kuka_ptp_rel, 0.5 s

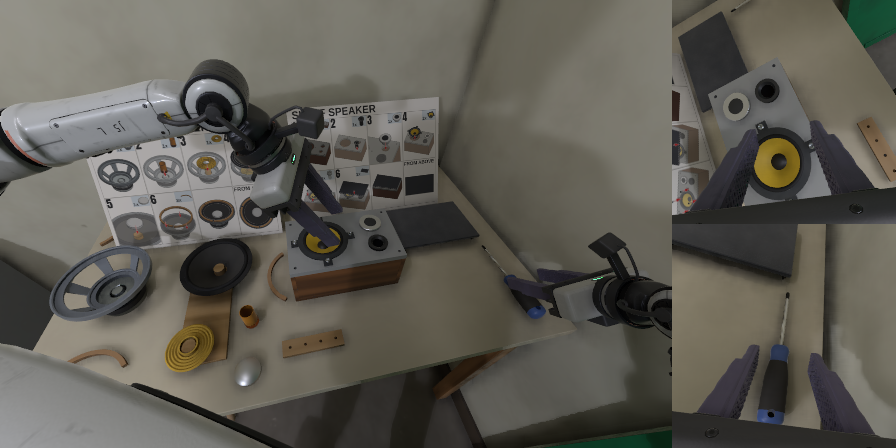R joints 14 30 -7 111 -145 77 -15, 556 -269 63, 62 20 -76, 49 -85 18, 56. L joints 87 58 -79 119 -88 69 -17, 454 133 202, 24 -42 -87, -96 -22 -16, 60. Torso joints 366. Base. Head 18 46. Camera 147 25 536, 66 22 -72, 31 -95 0

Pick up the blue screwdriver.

R: PTP_REL {A1 0.04, A2 0.02, A3 0.02, A4 0.03, A5 0.04, A6 0.07, A7 0.01}
L: PTP_REL {A1 1.11, A2 3.47, A3 -0.51, A4 5.20, A5 -6.69, A6 -5.16, A7 24.04}
